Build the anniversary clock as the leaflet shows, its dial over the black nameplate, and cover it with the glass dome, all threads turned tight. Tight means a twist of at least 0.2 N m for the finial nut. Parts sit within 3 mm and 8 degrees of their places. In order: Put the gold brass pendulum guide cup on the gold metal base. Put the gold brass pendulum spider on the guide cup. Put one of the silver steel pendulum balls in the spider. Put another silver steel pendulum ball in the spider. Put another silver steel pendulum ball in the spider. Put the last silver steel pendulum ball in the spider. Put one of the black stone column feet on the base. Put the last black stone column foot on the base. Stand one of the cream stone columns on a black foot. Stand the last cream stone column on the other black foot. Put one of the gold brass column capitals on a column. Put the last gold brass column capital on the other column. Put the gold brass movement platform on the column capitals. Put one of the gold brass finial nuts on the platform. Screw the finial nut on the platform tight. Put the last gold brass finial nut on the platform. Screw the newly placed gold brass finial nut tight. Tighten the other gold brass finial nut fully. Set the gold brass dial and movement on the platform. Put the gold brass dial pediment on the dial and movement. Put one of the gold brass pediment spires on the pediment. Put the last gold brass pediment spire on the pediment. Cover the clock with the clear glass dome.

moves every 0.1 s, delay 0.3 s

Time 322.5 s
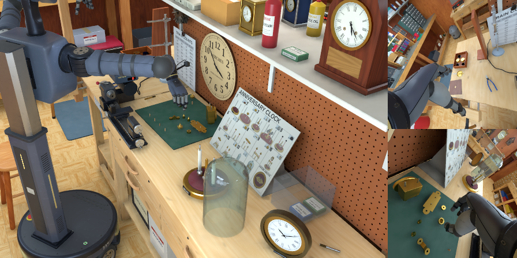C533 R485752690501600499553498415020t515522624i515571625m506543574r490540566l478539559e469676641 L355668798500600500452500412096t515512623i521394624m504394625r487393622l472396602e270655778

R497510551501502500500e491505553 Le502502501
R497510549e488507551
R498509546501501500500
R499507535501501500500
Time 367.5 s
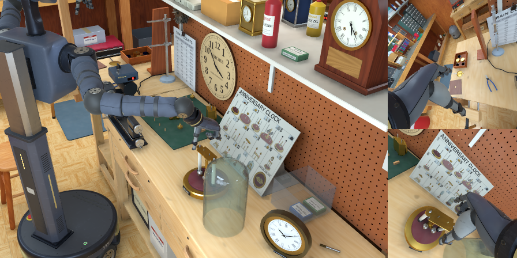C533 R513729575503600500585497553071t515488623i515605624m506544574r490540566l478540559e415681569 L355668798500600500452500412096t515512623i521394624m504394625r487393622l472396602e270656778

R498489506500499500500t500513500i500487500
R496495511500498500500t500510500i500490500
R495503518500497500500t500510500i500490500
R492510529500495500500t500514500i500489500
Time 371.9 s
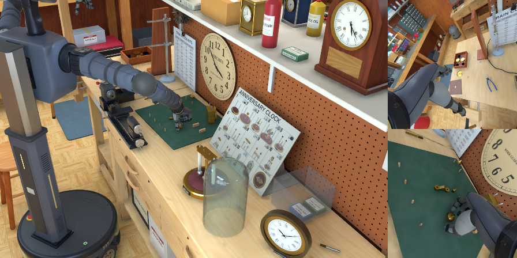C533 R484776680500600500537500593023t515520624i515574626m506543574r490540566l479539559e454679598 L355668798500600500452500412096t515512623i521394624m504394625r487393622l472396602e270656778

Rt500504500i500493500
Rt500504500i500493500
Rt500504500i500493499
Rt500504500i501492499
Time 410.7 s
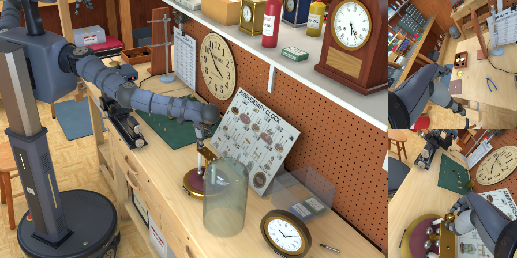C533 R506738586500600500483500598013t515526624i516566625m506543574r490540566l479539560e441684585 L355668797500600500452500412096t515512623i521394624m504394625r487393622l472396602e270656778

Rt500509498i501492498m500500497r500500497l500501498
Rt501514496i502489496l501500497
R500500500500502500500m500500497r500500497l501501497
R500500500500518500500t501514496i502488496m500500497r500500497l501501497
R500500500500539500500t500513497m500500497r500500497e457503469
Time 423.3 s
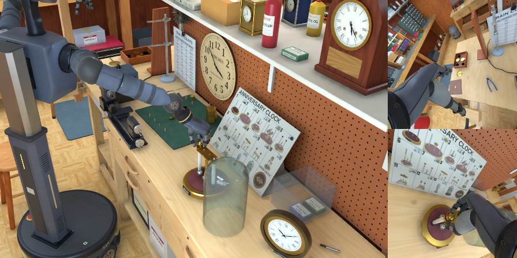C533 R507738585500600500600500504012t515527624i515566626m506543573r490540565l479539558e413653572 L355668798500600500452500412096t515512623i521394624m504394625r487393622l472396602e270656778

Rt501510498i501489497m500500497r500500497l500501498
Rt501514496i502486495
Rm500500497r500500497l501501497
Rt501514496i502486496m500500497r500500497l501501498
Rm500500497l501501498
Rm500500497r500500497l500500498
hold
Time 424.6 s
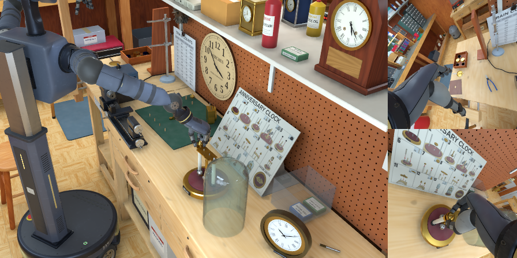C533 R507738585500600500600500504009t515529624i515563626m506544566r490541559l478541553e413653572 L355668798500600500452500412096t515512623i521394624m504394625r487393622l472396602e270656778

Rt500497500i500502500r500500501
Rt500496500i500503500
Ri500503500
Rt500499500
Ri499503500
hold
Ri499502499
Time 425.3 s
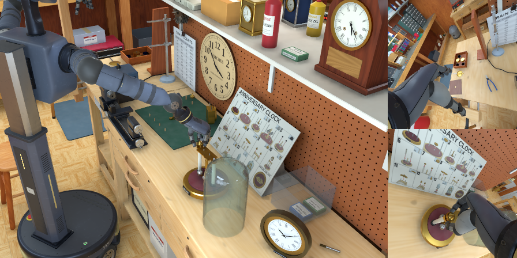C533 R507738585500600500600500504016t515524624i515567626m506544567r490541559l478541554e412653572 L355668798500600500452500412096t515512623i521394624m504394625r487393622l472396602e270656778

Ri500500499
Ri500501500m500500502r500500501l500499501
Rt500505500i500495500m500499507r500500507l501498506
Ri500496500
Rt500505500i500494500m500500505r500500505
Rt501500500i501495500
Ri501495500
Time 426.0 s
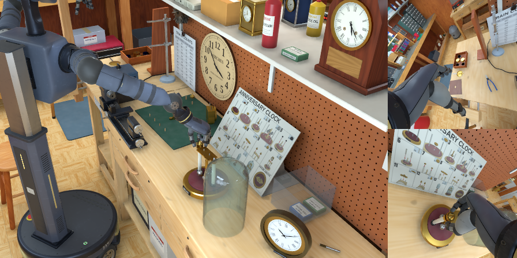C533 R507738585500600500600500504016t515525624i515569626m506544569r490540561l478540556e413653572 L355668798500600500452500412096t515512623i521394624m504394625r487393622l472396602e270656778

Rt501505499i501496499l500500499
Rt501511497i501492497m500500498r500500498l500500498
Rt501516496i502488496m500500497r500500497l501500497
hold
Rm500500497r500500497l501501497
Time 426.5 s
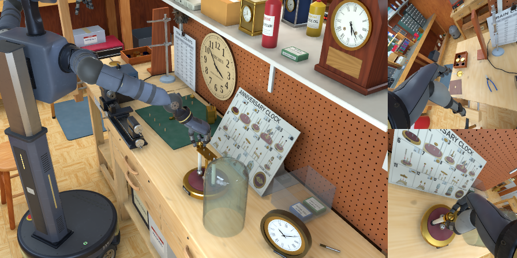C533 R507738585500600500600500504010t515528625i516563626m506544574r490540566l479539559e413653572 L355668798500600500452500412096t515512623i521394624m504394625r487393622l472396602e270656778

Rt501513496i501488496m500500497r500500497
Rm500500497l500500497
Rm500500497r500500497l500500498
hold
Rm500500497r500501497l500501498
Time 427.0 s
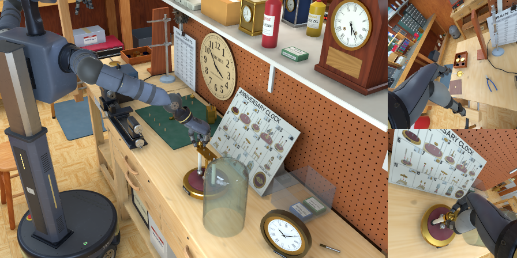C533 R507738585500600500600500504009t515529624i516563625m506544570r490540562l479540556e413653572 L355668798500600500452500412096t515512623i521394624m504394625r487393622l472396602e270656778

Rt501508498i501493498m500500499r500500499l500500499
Rt500501500i500499500m500500501r500500501l500500501
Rt500499500i500501500
Rt500498500i500502500
Rt500497500i500503500
Rt500498500i500502500
hold
Ri500501500m500500502r500500502l500500502
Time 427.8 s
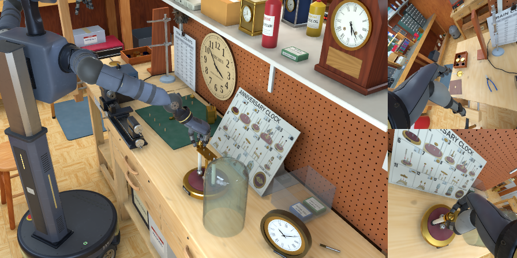C533 R507738585500600500600500504014t515526624i515566625m507544568r490540560l479540554e413653572 L355668798500600500452500412096t515512623i521394624m504394625r487393622l472396602e270656778

Rm500499504r500500504l500499504
Ri500501500
Rt500505500i500495500m500500505r500500504l500500504
Ri500495500
Rt500505500i500495500
Rt500501500i500499500
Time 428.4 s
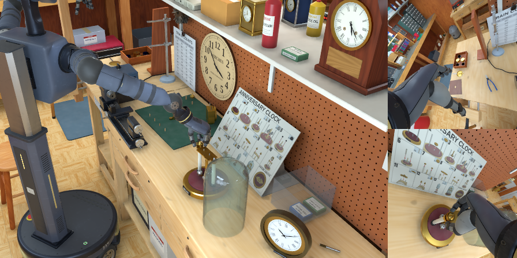C533 R507738585500600500600500504015t515525624i515568625m507543571r491540563l478539558e413653572 L355668798500600500452500412096t515512623i521394624m504394625r487393622l472396602e270656778

Rt501505498i501494498m499500500l501500499
Rt501510497i501489497m500500497r500500497l501500497
Rt501514496i502487496
Rm500500497
Rm500500497r500500497l500500498
Rm500500497l501500498
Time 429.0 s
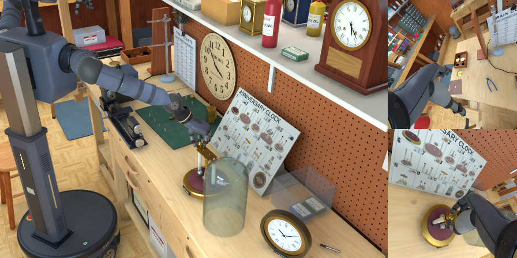C533 R507738585500600500600500504010t515529624i515563625m506543573r491540564l479539558e413653572 L355668798500600500452500412096t515512623i521394624m504394625r487393622l472396602e270656778

R500499500500499500500m500500497r499500497l501500498
Rm500500497r499500497l500501498
hold
Rm500500497r500501497l500500498
Rm500500497l500501498
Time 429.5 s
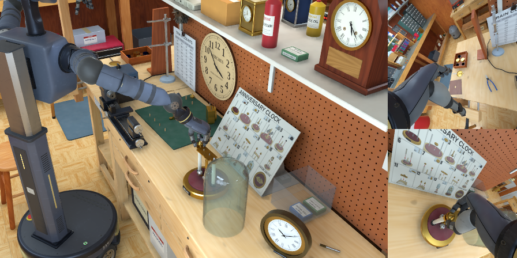C533 R507738585500600500600500505009t515529624i516563625m507544569r491540561l479539555e412653572 L355668798500600500452500412096t515512623i521394624m504394625r487393622l472396602e270656778

hold
hold
Rm500501498r500501499l500501499
hold
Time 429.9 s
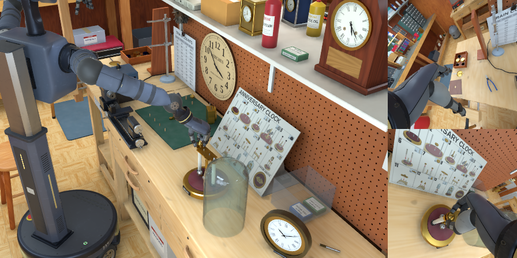C533 R507738585500600500600500505009t515529624i516563625m507544565r490541557l478541552e412653572 L355668798500600500452500412096t515512623i521394624m504394625r487393622l472396602e270656778

hold
Rt501508498i501493498
Rt500501500i500499500m500500501
Rt500499500i500501500
Rt500497500i500502500
Rt500497500i500503500
hold
Rt500499500i500502500m500499502r500499502l500499501
Rm500499506r500499504l501497503
R500499500500496500500i500501500m500498507r500499503l500499503
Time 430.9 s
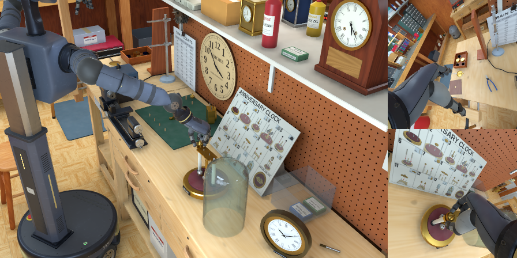C533 R507738585500600500600500505015t515525624i515566625m507545563r490542556l478542551e412653572 L355668798500600500452500412096t515512623i521394624m504394625r487393622l472396602e270656778

R500499500500485500500m500499507r500499506l501499506e491530489
R500500500500475501500m500500502
R499501500500472501500m500500502
R500500500500467500500m499500502r500500502l500500502
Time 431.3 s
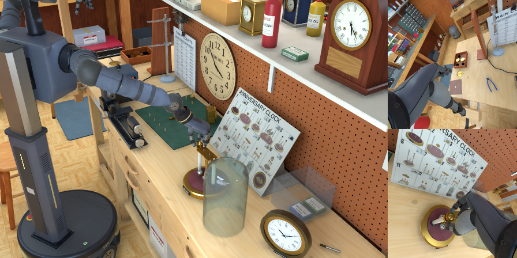C533 R507737585500600499599500511015t515525624i515568626m507543569r490540560l478540554e412655571 L355668798500600500452500412096t515512623i521394624m504394625r487393622l472396602e270656778

R500500501500461500500r500500502
R500500501500456500500m500501502l500499501
R500500500500451500500r500501501
R500500500500448500500m500501501
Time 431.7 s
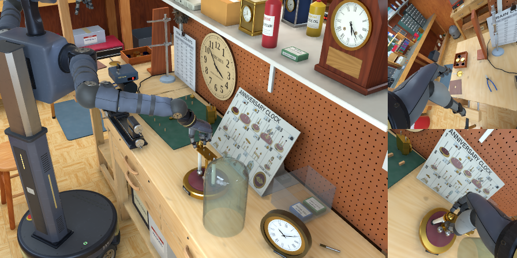C533 R507738585500600500579500561015t515525624i515568626m506542573r490540565l479540559e411678568 L355668797500600500452500412096t515512623i521394624m504394625r487393622l472396602e270656778

R500500500499447500500
R500500501499454501500
R499500501499474501500
R499500500499492501500
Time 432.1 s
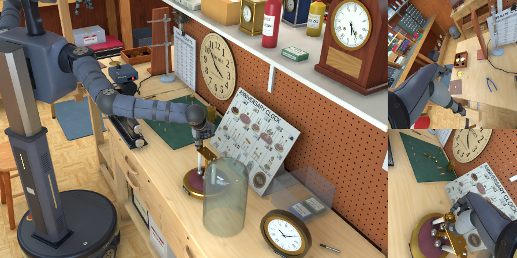C533 R507738585501600500524499597016t515525624i515568626m506543574r490540566l479539560e425684574 L355668797500600500452500412096t515512623i521394624m504394625r487393622l472396602e270656778

Rt500501500
Rt500505500i500495500
R500500499
Rt500505500i500494500
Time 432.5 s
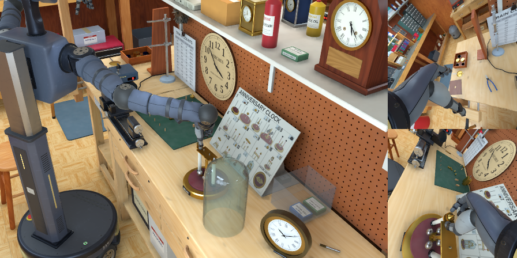C533 R507737586500600501491499600016t515525624i515568626m506543574r490540566l479539560e438684582 L355668798500600500452500412096t515512623i521394624m504394625r487393622l472396602e270656778

Rt500499500i500494500
Rt500504499i500496499
Rt501509497i501492497m500500498r500500498l500501498
Rt501515496i502488496m500500497r500500497l501500497
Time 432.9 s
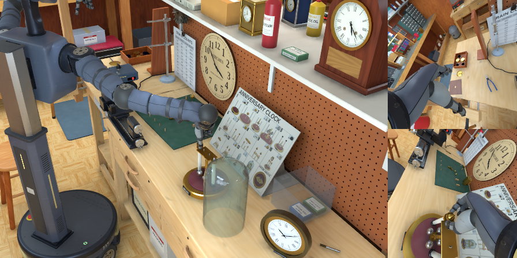C533 R507737586500600500491500600011t515528625i515564626m506543574r490540566l479539560e438684582 L355668798500600500452500412096t515512623i521394624m504394625r487393622l472396602e270656778

Ri502488496
R500500500500506500500m500500497r500500497l501501497
R500500500500525500500m500500497r499500497l501500497
R500500500500543500500m500500497e453501470
R500500499500550499500m500500497r500500497l500500498
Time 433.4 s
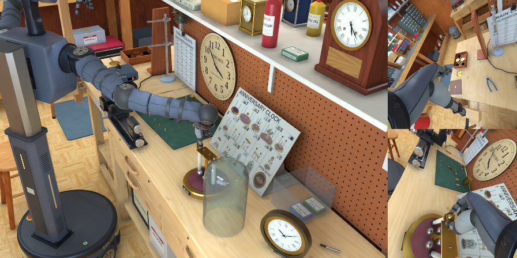C533 R507738586500600500493500600009t515529624i516563625m506544571r491540563l479539557e437684582 L355668798500600500452500412096t515512623i521394624m504394625r487393622l472396602e270656778

R500500499500550499500
R500500499500548499500m500500497r500501497l500501498e459480483 Le500501500
R500500500500546499500
R500500500500540499500m500500497l500501498
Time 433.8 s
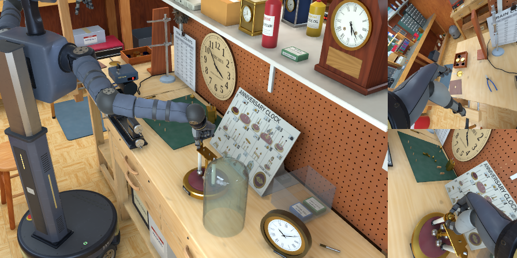C533 R507738586499600499545501590009t514529624i516563625m506544568r490540560l479539554e422684572 L355668798500600500452500412096t515512623i521394624m504394625r487393622l472396602e270656778

R500500499500533499500
R500500499500530500500t503513497m500501498r500501499l500501499
R500500500501522500500
R500500500
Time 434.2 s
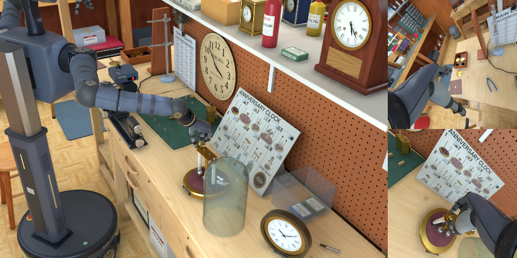C533 R507738586500600499591500541009t514529624i516563625m506544565r490541557l479540552e409671567 L355668798500600500452500412096t515512623i521394624m504394625r487393622l472396602e270656778

R500500500500502500500r499501499
hold
hold
hold
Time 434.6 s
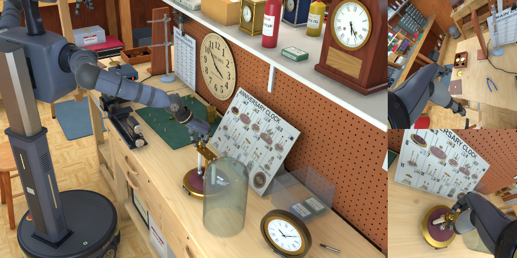C533 R507738585500600500599500512010t514529624i516563625m506545563r490542557l478541551e411657570 L355668798500600500452500412096t515512623i521394624m504394625r487393622l472396602e270656778

Rt501506499i500494499
Rt500499500i500501500
Rt500498500i500502500
Rt500497500i500503500
Rt500497500i500503500
hold
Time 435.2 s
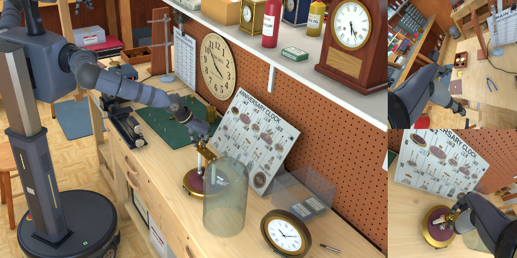C533 R507738585500600500599500512011t514528624i515564626m506545563r490542556l478541551e411657570 L355668798500600500452500412096t515512623i521394624m504394625r487393622l472396602e270656778

Rt501499500m500499504r501498503l501498502
Rt501500500i500501500m500500506r500498506l500498505
R500499499500493500500m500500506r500498506l501498505
R500500499500480500500m500500502r500500503l500499503
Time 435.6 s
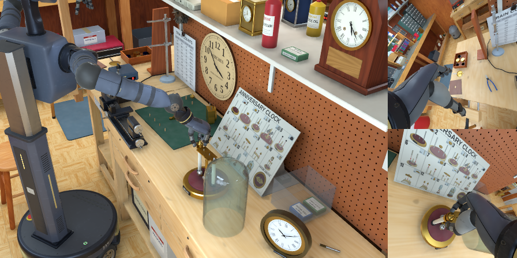C533 R507738585500600500599500512016t514525624i516567626m506545563r490542556l478541551e411657570 L355668798500600500452500412096t515512623i521394624m504394625r487393622l472396602e270656778

R500500500500472500500m500500502r500500502l500500502
R500500500500468500500m500500502r500500502l500500502
R500500500500461500500
R500500501500455500500m500500502r500500502l501500502
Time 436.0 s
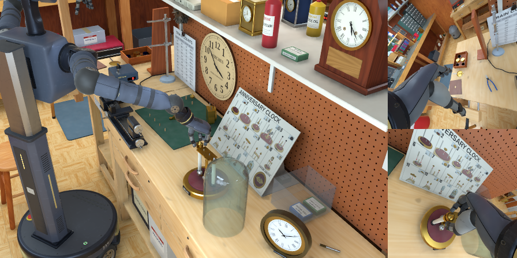C533 R507738585500600500597500525016t515525624i516568626m506544569r490540562l479539556e409664568 L355668798500600500452500412096t515512623i521394624m504394625r487393622l472396602e270656778

R500500501500452500500m500500502r500500502
R500500501500450500500m500500502r500500502l500500502
R500500500499449500500m500500502l500500501
R499500500499452501500i499500500
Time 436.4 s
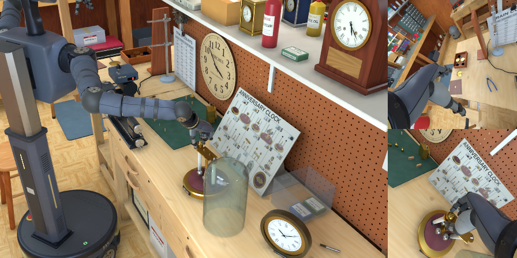C533 R507738585500600500567500574016t515525624i516568626m507544571r490540564l478539558e415681569 L355668798500600500452500412096t515512623i521394624m504394625r487393622l472396602e270656778

R499500501499470501500m500500501
hold
hold
R499499498t500505500i500495500
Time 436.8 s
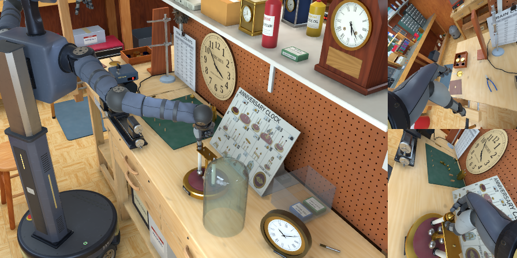C533 R507738586501600501499499600016t515525624i515568626m507544573r490540566l478539560e435684580 L355668797500600500452500412096t515512623i521394624m504394625r487393622l472396602e270656778

Ri500494500
Rt500505500i501493500
Rt500500499i501493500
Rt500505499i501495499
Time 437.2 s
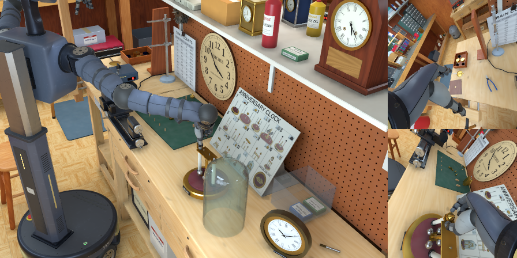C533 R506737586500600500490500600015t515525624i515568626m507544574r490540566l479539560e438684583 L354668797500600500452500412096t515512623i521394624m504394625r487393622l472396602e270656778

Rt500511497i501491496m500500498r500500497l500501498
R500501500500503500500t501516496i502487495m500500497l501500497
R500501500500521500500t501515496r500500497l501501497
R500500499500541500500m500500497r500500497l501501497e457499470
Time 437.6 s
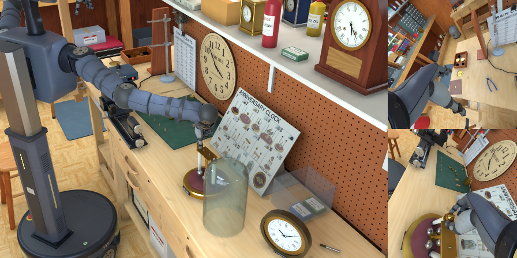C533 R507737586500600500490500600012t515527624i515563626m507544574r490540566l479539560e439683583 L355668798500600500452500412096t515512623i521394624m504394625r487393622l472396602e270656778

R500500499500549500500m500500497r500500497
R500500499500551499500m500500497l500500498
R500500499500550499500t503513497m500500497r500500497l500500498
R500500499501548499500
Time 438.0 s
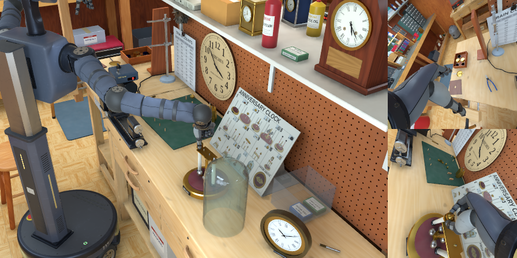C533 R507738586500600499522501598010t515529624i516563625m507544571r490540562l479540556e429684576 L355668798500600500452500412096t515512623i521394624m504394625r487393622l472396602e270656778

R500500500501542499500m500500497r500501497l500501498
R500499500500535499500
R500500499499532499500m500500497r500501498l500501498
R500500500500523499500
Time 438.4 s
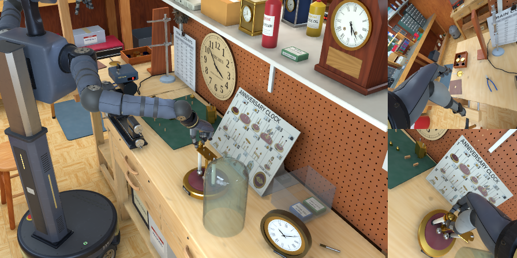C533 R507738585499600500587501550010t515529624i516563625m507544567r490540559l479540553e409672567 L355668798500600500452500412096t515512623i521394624m504394625r487393622l472396602e271656778

hold
R500500500500502500500m500501499r500501499
hold
hold
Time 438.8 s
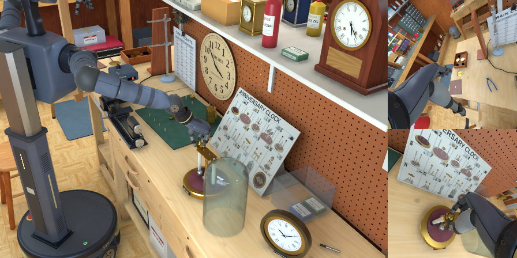C533 R507738585500600500599500513010t515529624i516563625m507544564r490541557l478541551e411658570 L355668798500600500452500412096t515512623i521394624m504394625r487393622l472396602e271656778

Ri502488496r499501500
Rt501506499i501494499r500501500
Rt500499500i500501500r500499500
Rt500498500i500502500r500499500
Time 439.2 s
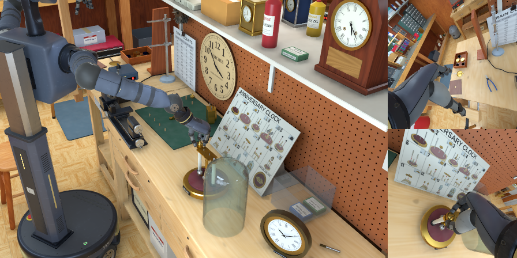C533 R507738585500600500599500513010t515529624i516563625m507545563r490542556l478541551e411657570 L355668798500600500452500412096t515512623i521394624m504394625r487393622l472396602e271656778

Rt500497500i500503500
Rt500497500i500503500
hold
Rt500499500i499502500m500499505r500499502l501498502
Rm500499506r500499506l501498506
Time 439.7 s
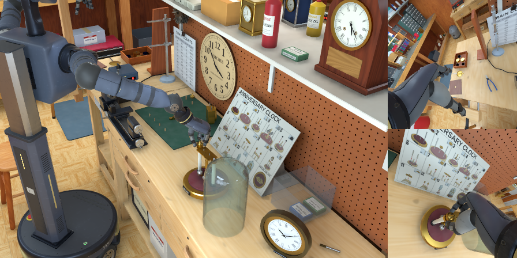C533 R507738585500600500599500513014t515526625i516566626m507545563r490541556l478541551e411657570 L355668798500600500452500412096t515512623i521394624m504394625r487393622l472396602e270656778

R500500500500492500500t500501500m499500506r500499505
R500500500500480500500m499501504l500499503
R500500500501472500500m499501503r500500502l500500502
R500500500500466501500m500500502r500500502l500500502
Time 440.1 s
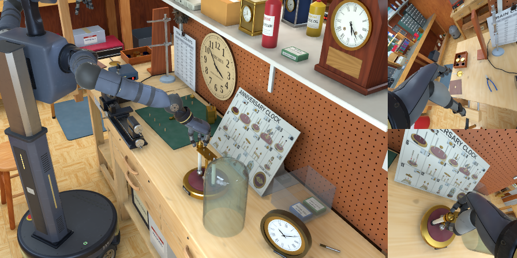C533 R507738585500600499599500514017t515525625i515568626m507544568r490540560l479539555e411657570 L355668798500600500452500412096t515512623i521394624m504394625r487393622l472396602e270656778

R500500500500459500500m500500502r500500502
R500500501500454500500m500500502r500500502l500500502
R500500501500452500500m500500502r500500502
R500500500499451500500r500500502
